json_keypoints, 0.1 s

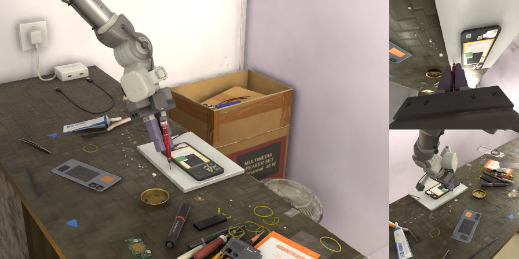R 580 -180 63, -3 -52 -85, 100 -6 0, 12. Camera -111 -1078 667, 59 67 -45, 76 -65 1
{"arm": {"points": [583.9, -117.4, 164.9, 564.3, -179.2, 62.7, 595.9, -181.1, 62.7]}}

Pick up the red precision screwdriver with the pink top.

{"arm": {"points": [583.6, -128.2, 172.1, 565.2, -179.0, 63.9, 595.4, -180.8, 63.8]}}
